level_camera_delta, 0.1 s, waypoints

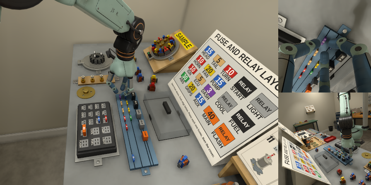R -30 467 532, -7 100 -2, 97 7 23, 18, tips 0 -17 146, 15 8 146, -15 8 146. Base. Camera 520, 6 66 75, 100 -9 0

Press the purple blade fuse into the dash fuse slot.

R500500499500500500501t500500500i500500500m500500500 B500500500
